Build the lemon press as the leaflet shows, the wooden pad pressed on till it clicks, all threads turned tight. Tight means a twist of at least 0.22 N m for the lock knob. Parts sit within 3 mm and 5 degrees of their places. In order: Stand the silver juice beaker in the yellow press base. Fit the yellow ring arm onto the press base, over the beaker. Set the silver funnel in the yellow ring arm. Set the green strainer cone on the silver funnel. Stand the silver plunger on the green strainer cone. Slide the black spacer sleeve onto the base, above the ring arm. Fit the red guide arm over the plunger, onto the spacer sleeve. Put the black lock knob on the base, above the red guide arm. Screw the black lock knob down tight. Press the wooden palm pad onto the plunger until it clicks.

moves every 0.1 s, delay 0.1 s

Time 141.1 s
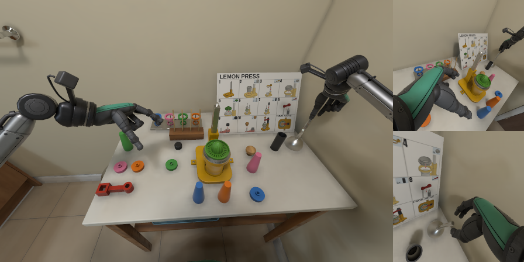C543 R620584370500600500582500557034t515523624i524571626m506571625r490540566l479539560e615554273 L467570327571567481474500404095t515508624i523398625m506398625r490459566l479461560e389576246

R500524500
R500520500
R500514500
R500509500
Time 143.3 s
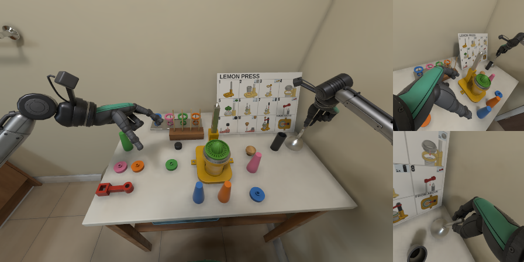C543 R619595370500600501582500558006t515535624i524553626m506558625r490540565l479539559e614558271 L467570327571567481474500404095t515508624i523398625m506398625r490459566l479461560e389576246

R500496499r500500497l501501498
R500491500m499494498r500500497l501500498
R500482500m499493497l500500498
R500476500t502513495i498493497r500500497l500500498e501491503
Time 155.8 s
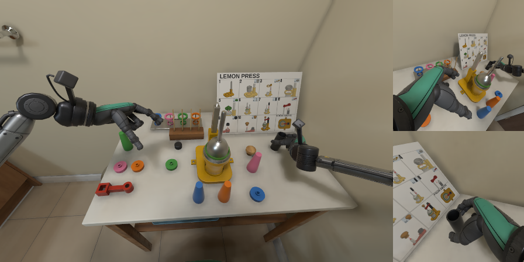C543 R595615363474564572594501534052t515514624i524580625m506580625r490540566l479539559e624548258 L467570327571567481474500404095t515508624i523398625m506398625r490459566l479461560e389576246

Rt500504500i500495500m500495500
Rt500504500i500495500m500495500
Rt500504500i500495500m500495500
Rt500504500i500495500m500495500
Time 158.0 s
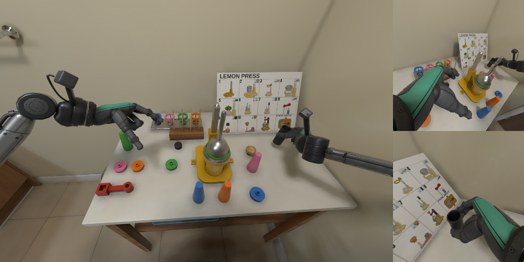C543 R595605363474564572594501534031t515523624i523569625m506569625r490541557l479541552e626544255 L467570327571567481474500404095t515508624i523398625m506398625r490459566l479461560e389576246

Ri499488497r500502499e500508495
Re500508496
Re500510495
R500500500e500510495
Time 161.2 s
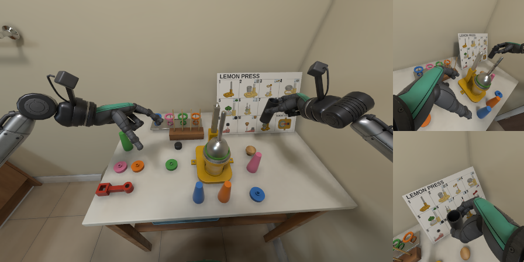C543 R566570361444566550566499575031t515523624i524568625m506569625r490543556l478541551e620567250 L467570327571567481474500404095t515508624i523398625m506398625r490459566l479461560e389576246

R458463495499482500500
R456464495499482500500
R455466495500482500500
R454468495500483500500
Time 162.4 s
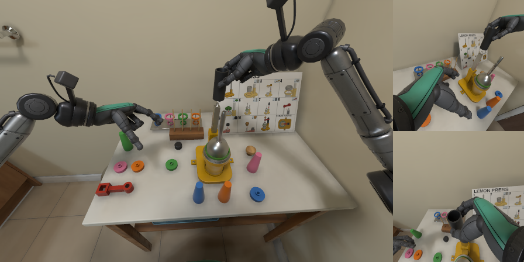C543 R519544355428569508510499600031t515523624i524568625m506569625r490543556l478541551e602565282 L467570327571567481474500404095t515508624i523398625m506398625r490459566l479461560e389576246

R500500500
hold
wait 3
R500502499
R500505499
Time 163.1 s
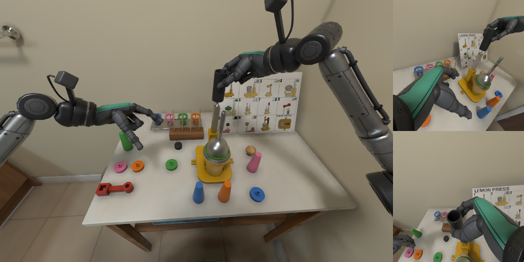C543 R519545355428569508510499600031t515523624i524568625m506569625r490543556l478541551e602566282 L467570327571567481474500404095t515508624i523398625m506398625r490459566l479461560e389576246

R501509499
R501512500500500501500
R501515500
R500515500
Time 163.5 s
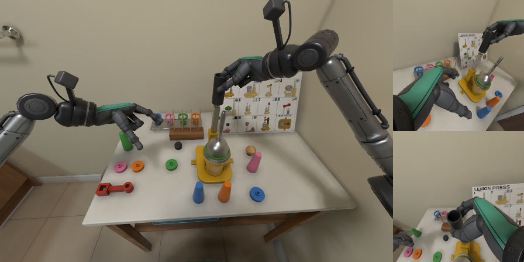C543 R519548355427568508510499600031t515523624i524568625m506569625r490543556l478541551e603567280 L467570327571567481474500404095t515508624i523398625m506398625r490459566l479461560e389576246

R500516499
R500519499
R500525499
R500530500
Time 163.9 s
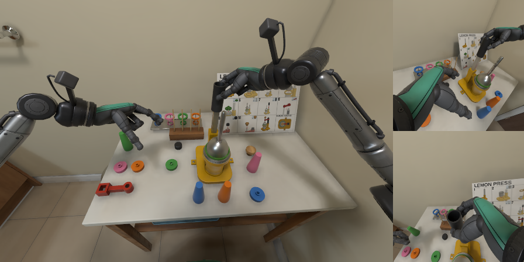C543 R519555355427568508510499600031t515523624i524568625m506569625r490543556l478541551e604570277 L467570327571567481474500404095t515508624i523398625m506398625r490459566l479461560e389576246

R500533500
R501534500
R501533499
R500531499e504505488
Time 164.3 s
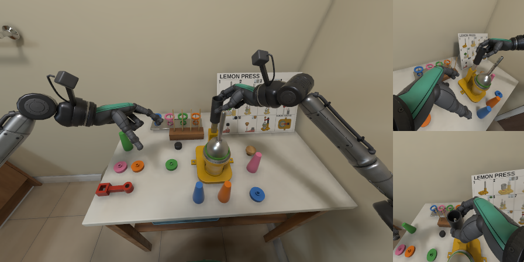C543 R519568355427568507510499600031t515523624i524568625m506569625r490543556l478541551e605575271 L467570327571567481474500404095t515508624i523398625m506398625r490459566l479461560e389576246

R500525500e503504491
R500518500
R500512500
R500507500
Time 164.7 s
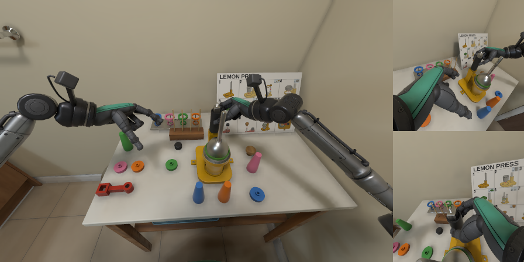C543 R519579355427568507510499600031t515523624i524568625m506569625r490543556l478541551e606577267 L467570327571567481474500404095t515508624i523398625m506398625r490459566l479461560e389576246

hold
Rt500523494
R500503500
hold
Rt500517496i499491498m500492498
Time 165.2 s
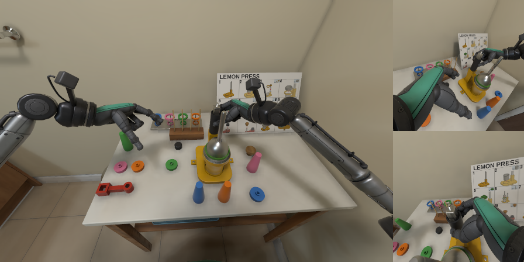C543 R519580355427568508510499600031t516523624i524568625m506569625r490543556l478541551e606577267 L467570327571567481474500404095t515508624i523398625m506398625r490459566l479461560e389576246

R500502500t500506499i500497499m500497499
Rt500499500i500501500m500501500
Rt500499500i500502500m500501500
Rt500499500m500502500
Rt500498500i500502500m500502500
Rt500495500i500506500m500506500r500499501l500499501
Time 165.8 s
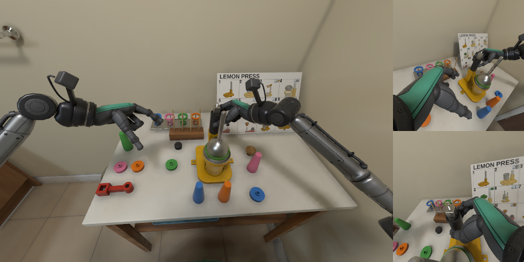C543 R519581355427568507510499600036t516520625i524570625m506571625r490543556l478541551e606577267 L467570327571567480474500404095t515508624i523398625m506398625r490459566l479461560e389576246

Rt499492500i500509500m500509500r500499502l500499504
Rt499494500r500498506l500499503
Rt499497500i499505500r500499504l501499506
Rr500497504
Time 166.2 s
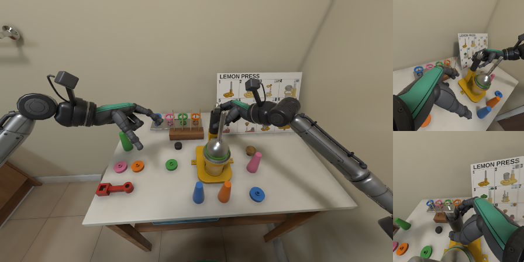C543 R519581355427568507510500600051t515513625i524579625m506580625r490541560l478540554e606577267 L467570327571567481474500404095t515508624i523398625m506398625r490459566l479461560e389576246

Rr500498504l501499504
Rl500500502
Rl500500501
Rr500501501
R501499500r500501501 L499499500t500497500i500503500m500503500
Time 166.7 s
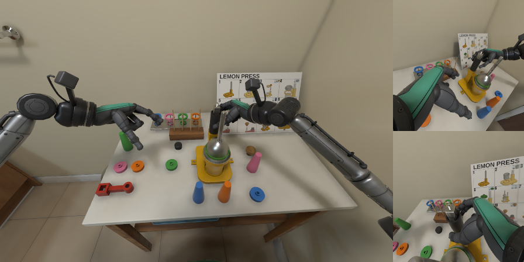C543 R519581355427568507510499600053t515513625i523580625m506580625r490539564l479539559e606577267 L467570327571567481474500404095t515508624i523398625m506398625r490459566l479461560e389576246

R504496499r500501501 L494499498500499502500t500492500i500509500m500508500
R509491499 L486500495501498505500t500488500i500512500m500512500
R516484498r500500501 L476504490501497509500t500489500i500511500m500512500
R524478499 L468509486501497513500t500489500i500511500m500512500
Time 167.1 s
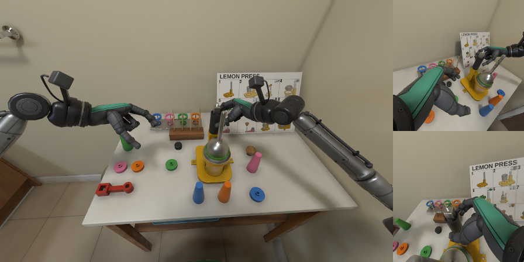C543 R521579354427568507510500600053t515513625i523580625m506580625r490540565l479539559e607576266 L463570326569570482476500403075t515498625i523409625m506407625r490459566l479461560e388575244

R529474503 L467516484501496516500t500488500i500511500m500512500
R532472509500500501500 L470522484502495517500t500488500i500511500m500512500
R535472515500500503500 L474526486502495518500t500489500i500512500m500512500
R539473518500500504500 L478527487501495518500t500491500i500505500m500505500
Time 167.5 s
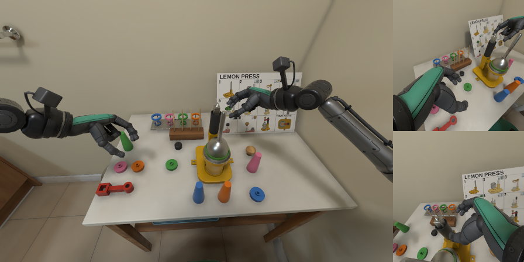C543 R533568357427567508510500600053t515513625i523580625m506580625r490540566l479539559e613570265 L450578320553584488483497402047t515485625i523422626m506422625r490459566l479461560e380566234

R543477514500500504500 L481527489501495518500t500498500i500505500m500505500
R547482505501500504500 L483527490502495518500t500497500
R548489491501500504500 L486527491502495518500t500497499i500504499m500503499l500500499
R546493479500500504500 L488526492502495517500t501486497i500508498m500507498r500500498l500500498
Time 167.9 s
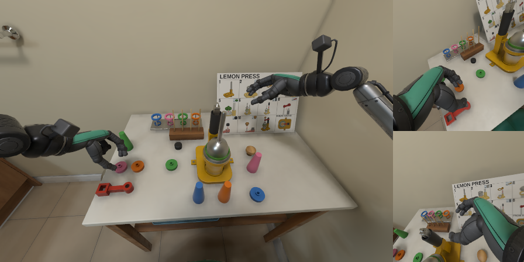C543 R551559361423563508510500600053t515513625i523580625m506580625r490540566l479539559e616565262 L441590316531595493491495400035t515479625i523429626m506429625r490459566l479461560e376558226

R540496469500499504500e511504461 L489525493501495518500t500498500i500501500m500501500r500501500l501500500
R534499462500499504500e500522461 L489525493501495518500t500502501i500498501m500499501r500500501
R529502458500500504500e492532462 L490525495502495518500l500500501
R524501458500500503500 L491525495502495518500
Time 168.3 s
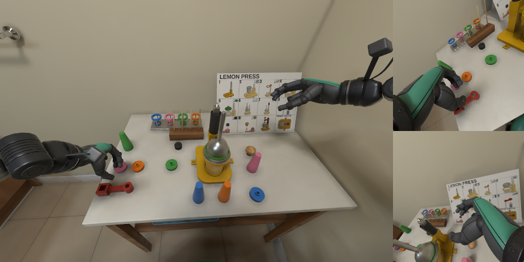C543 R566558348419558508509500600053t515513625i523580625m506580625r490540566l479539559e621566247 L436601314507600496500496400030t515475624i523430625m506430625r490460566l479461560e376558226

R517500466 L493523496502495517500m500499500
R510500477499499501500 L494520497502495516500
R504500488499499501500 L495516498501496512500
L497511499501498508500
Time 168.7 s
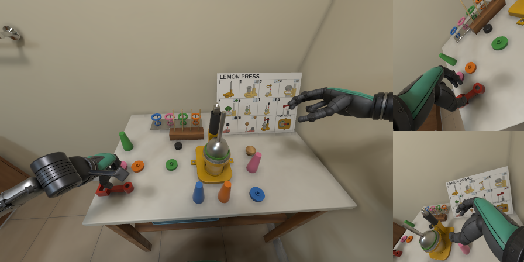C543 R572558336418556508509500600053t515513625i523580625m506580625r490540566l479539559e618576236 L432610312484599498508499400032t515477625i523430626m506429625r490460566l478461560e380566228

L498505500501499505500
hold
hold
hold
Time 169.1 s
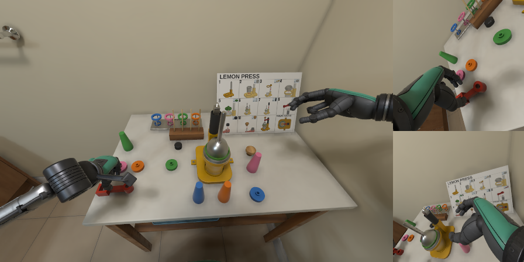C543 R572558336418556507509500600053t515513625i523580625m506580625r490540566l479539559e617577235 L431612312479598499509501400032t515477625i523430626m506429625r490460566l478461560e381570229

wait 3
L499505499
L498511499
L496519499499499500500
L495523500
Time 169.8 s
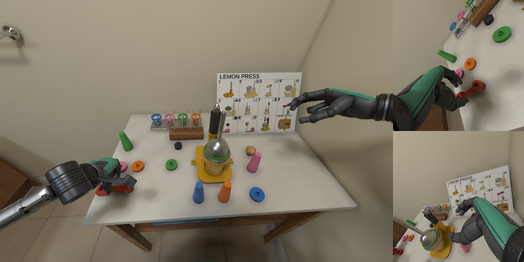C543 R572558336418556507509500600053t515513625i523580625m506580625r490540566l479539559e617577236 L431615312479598498509500400032t515477625i523430626m506429625r490460566l478461560e381570228

L495524500500499499500
L496521500
L497515499
L499509499
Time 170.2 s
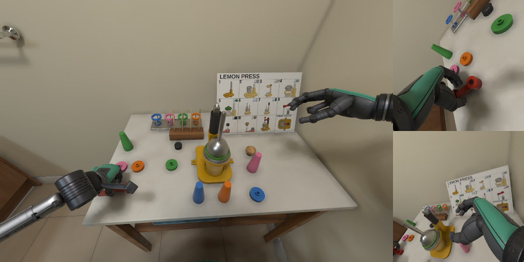C543 R572558336418556507509500600053t515513625i523580625m506580625r490540566l479539559e617577235 L429624312480598498511500401032t515477625i523430626m506429625r490460566l478461560e382571226

L499504500
L500502500
hold
hold
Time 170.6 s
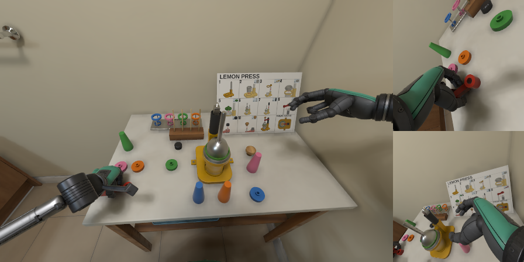C543 R572558336418556507509500600053t515513625i523580625m506580625r490540566l479539559e617577235 L428626312480598498511500401032t515477625i523430626m506429625r490460566l478461560e382572225

L500500500t500496500i500504500m500503500
L500500501t500494500i500506500m500505500
Lt500494500i500506500m500505500
Lt500495500i500506500m500505500
L500500500t500495500i500506500m500505500
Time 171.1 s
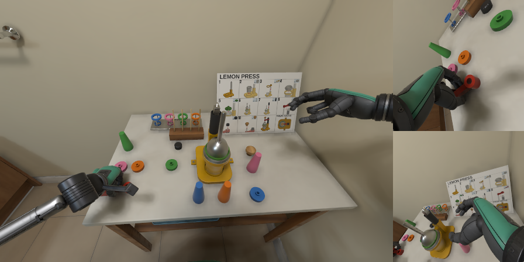C543 R572558336418556507509500600053t515513625i523580625m506580625r490540566l479539559e617577235 L428626312480598498511500401023t515472625i523435626m506433625r490460566l478461560e382572226

Lt500495500i500506500m500505500
Lt500495500i500506500m500505500
Lt500500499i500501500m500505500
Li500501499m500503500
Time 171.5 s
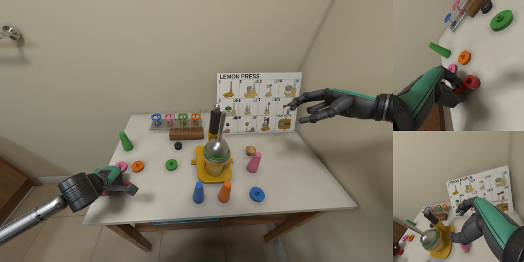C543 R572558336418556507509500600053t515513625i523580625m506580625r490540566l479539559e617577235 L428626312480598498511500401013t515468625i524440626m506439626r490460566l478461560e382572226

Lt500491497i499506498m500503498r500500499l501500499
L500497499t501483495i499509497m500504497r500500497l501500497
L500494500t502478494i498510497m499506497
L500489500t502480494m499507497r500500497
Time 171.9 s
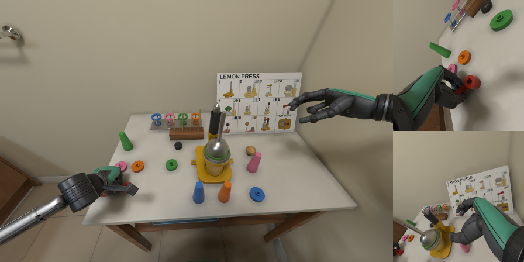C543 R572558336418556507509500600053t515513625i523580625m506580625r490540566l479539559e617577235 L428626312480598498511500401012t515468624i524441626m507440625r490460565l479461559e382572226

L500486500t502482494i498510496m499508496r500500497l501499497
L500485500i498512496m500509496
L500487500r500500497
Li498511496r500500497l500500498
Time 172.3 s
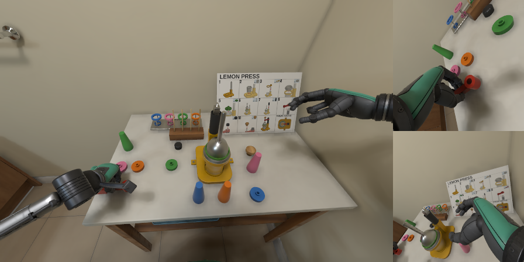C543 R572558336418556507509500600053t515513625i523580625m506580625r490540566l479539559e617577235 L429622312480598498511500401011t515466624i524441626m506440625r490460561l479460555e381570226

L500497500
Lr500499497l500500498
hold
L501498500
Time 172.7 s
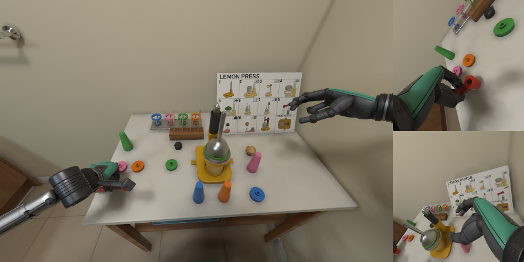C543 R572558336418556507509500600053t515513625i523580625m506580625r490540566l479539559e617577235 L428620312480598498511500401011t515466624i524441626m507440625r490459558l479460553e381570226

L504493503500503500500t503482494r500499499l500499499
L509486507500507500500
L517475512500512500500
L524466515500516500500r499499499l500499499
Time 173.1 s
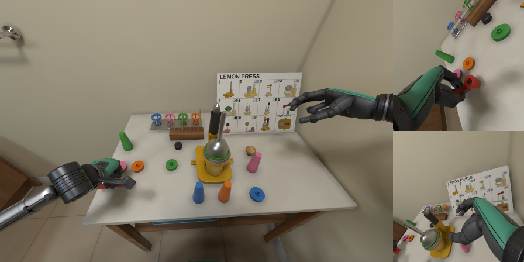C543 R572558336418556507509500600053t515513625i523580625m506580625r490540566l479539559e617577235 L431616314479598499504500400011t515466624i524441626m507440625r490458557l478459552e381570228

L529460517501518500500
L531459518500519499500
L533459517500520499500
L534459517500520499500
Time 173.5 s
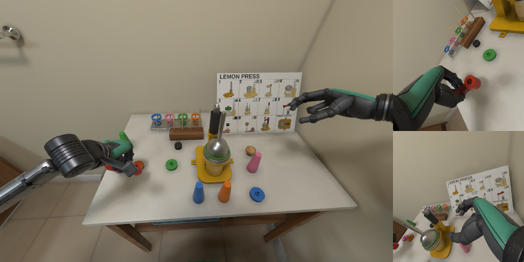C543 R572558336418556507509500600053t515513625i523580625m506580625r490540566l479539559e617576235 L443600321480598504479500402011t515467624i524441626m507440625r489458556l478458551e385573237

L535459515501520499500
L536459515500520499500
L538459514500520500500
L539459514501520500500
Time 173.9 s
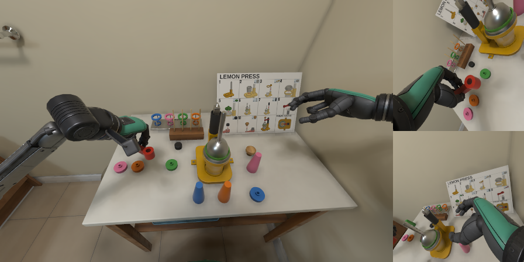C543 R572558336418556507509500600053t515513625i523580625m506580625r490540566l479539559e617576235 L457584328483598510452501412011t515467624i524441626m507440625r489458556l478458551e392575253

L540461513501520499500
L541461512500519499500
L542462512500519499500
L543462512500520499500
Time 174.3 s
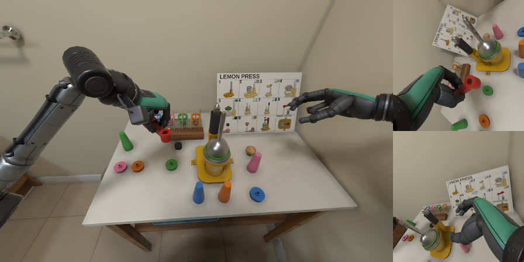C543 R572558336418556507509500600053t515513625i523580625m506580625r490540566l479539559e617576235 L474568333486598515429501429011t515467624i524441626m507440625r489458556l478458551e403571271

L543464511500520499500
L544465510501520499500
L545468510501520499500
L546470510501520499500
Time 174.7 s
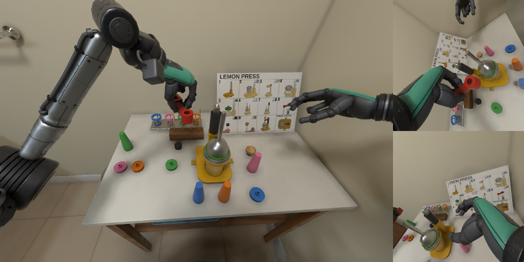C543 R572558336418556507509500600053t515513625i523580625m506580625r490540566l479539559e617576235 L492554338492598518412501452011t515467624i524441626m507440625r489458556l478458551e417562285

L547475509501519499500e532470518
L546481508501519499500e523464514
L540491507500517499500e518469510
L531501506500514499500e517484506
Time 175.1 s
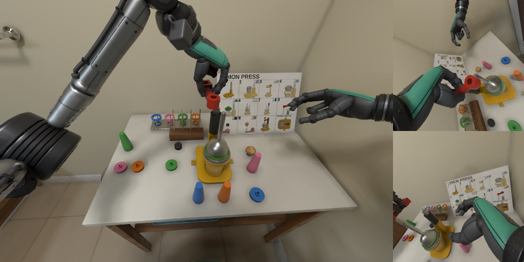C543 R572558336418556507509500600053t515513625i523580625m506580625r490540566l479539559e617577235 L511545342497598520402502478011t515467624i524441626m507440625r489458556l478458551e431550293

L519507504500509499500
L509507502501505499500
L502505500
L500502499500500499500
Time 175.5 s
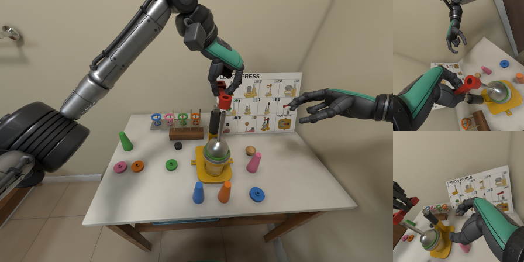C543 R572558336418556507509500600053t515513625i523580625m506580625r490540566l479539559e617577235 L519547343500598520401502490011t515467624i524441626m507440625r489458556l478458551e436546295

hold
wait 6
L499498499
hold
hold
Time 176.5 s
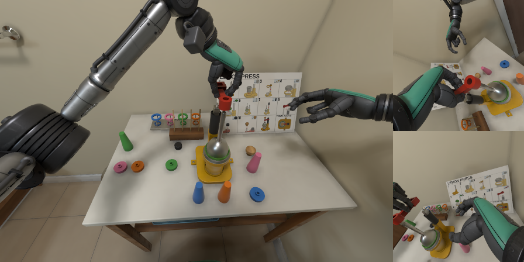C543 R572558336418556507509500600053t515513625i523580625m506580625r490540566l479539559e617577235 L519547343501598520401503490011t515467624i524441626m507440625r489458556l478458551e436546295

L500499500
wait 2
L501501500
L501504500501501501500
L501508500
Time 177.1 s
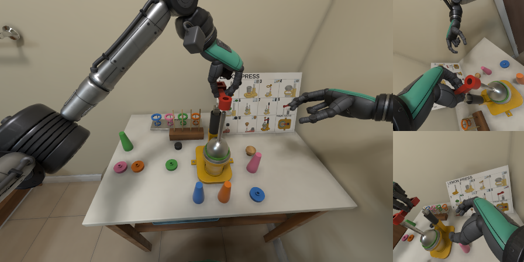C543 R572558336418556507509500600053t515513625i523580625m506580625r490540566l479539559e617577235 L519548343501598520401503490011t515467624i524441626m507440625r489458556l478458551e436546295

L502511499501501501500
L501512500t504482494m499509496
L500511500
L499510501
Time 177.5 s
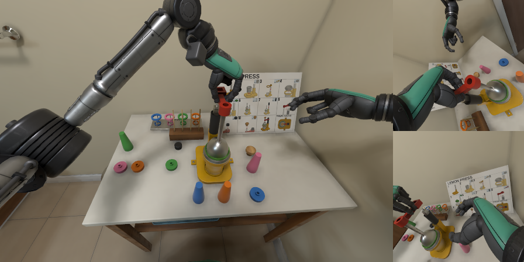C543 R572558336418556507509500600053t515513625i523580625m506580625r490540566l479539559e617577235 L519552343500598521400502491011t516467625i524441626m507440625r489458556l478458551e436549295

L500510502
L500510503
L500510503
L500510501
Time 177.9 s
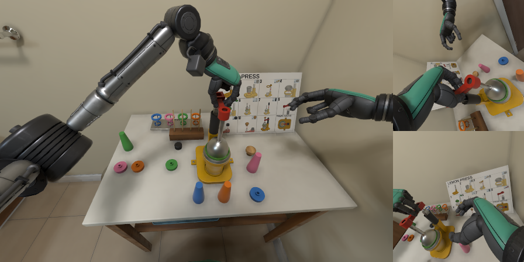C543 R572558336418556507509500600053t515513625i523580625m506580625r490540566l479539559e617577235 L519557344500598521400502491011t516467625i524441626m507441625r489458556l478458551e435551294

L500511500
L500511500
L499511500
L500508500
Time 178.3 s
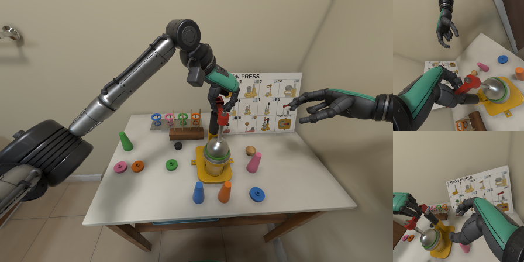C543 R572558336418556507509500600053t515513625i523580625m506580625r490540566l479539559e617577235 L519561345500598521400502491011t516467625i524441626m507441625r489458556l478458551e435554293

L500505500
L500502500
hold
hold
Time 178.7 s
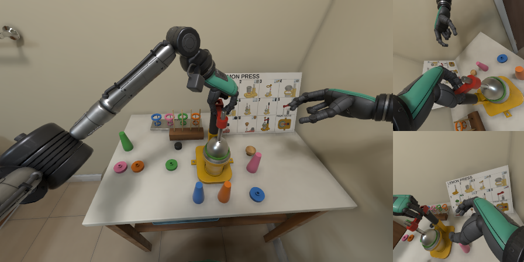C543 R572558336418556507509500600053t515513625i523580625m506580625r490540566l479539559e617577235 L519564345500598521400502491011t516467625i524441626m507441625r489458556l478458551e434555293

L500499499t502482494m499508496
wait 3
L500501500
L500504500
L500507500500500501500
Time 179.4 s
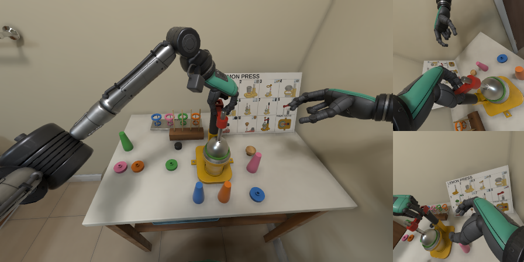C543 R572558336418556507509500600053t515513625i523580625m506580625r490540566l479539559e617577235 L519564345500598521400502491011t516467625i524441626m506441625r489458556l478458551e434555293

L500509500499501501500
L500509501499501501500
L500507501
L500502500500500501500
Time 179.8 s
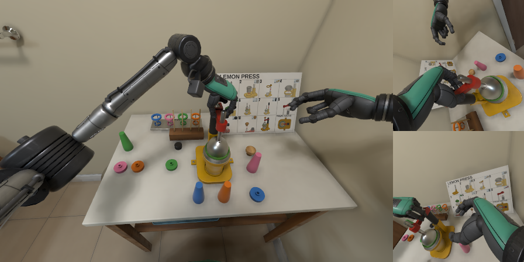C543 R572558336418556507509500600053t515513625i523580625m506580625r490540566l479539559e617577235 L519568345499598520400501492011t516467625i524441626m506441625r489458556l478458551e434557292

L499500500
hold
hold
Lt501491497i499505498m500504498
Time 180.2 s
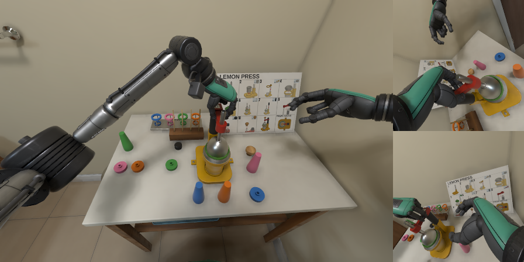C543 R572558336418556507509500600053t515513625i523580625m506580625r490540566l479539559e617577235 L519568345498598520400500492010t516467625i524441626m506441625r489458556l478458551e434557292

Lt500501500i500501500m500501500
Li500499500m500499500
Lt500501500i500498500m500498500
Lt500501500i500498500m500498500
Lt500502500i500497500m500497500
Lt500507500i500492500m500493500r500500503l500501503
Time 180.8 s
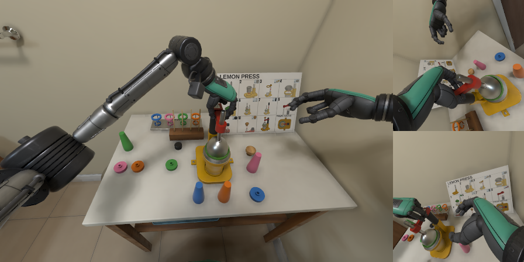C543 R572558336418556507509500600053t515513625i523580625m506580625r490540566l479539559e617577235 L519568345498598520400500492016t516469625i524438626m506438625r489458556l478458551e434557292

Lt500506500m500494500r500501504
Li500495499r501503504l501502506
Lr500501505l501501504
Lt499500500r500501505l500500503
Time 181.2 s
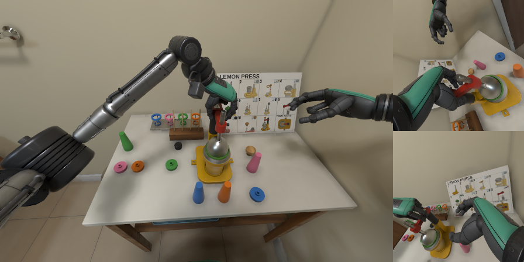C543 R572558336418556507509500600053t515513625i523580625m506580625r490540566l479539559e617577235 L519568345498598520400500492028t515475625i524431625m506432625r490460560l478460555e434557292

Lr500500504l500500502
L500498499i500501500
R496496498500499500500 L500493498r500500502l501500501
R491492496500498500500 L500486497l501500501
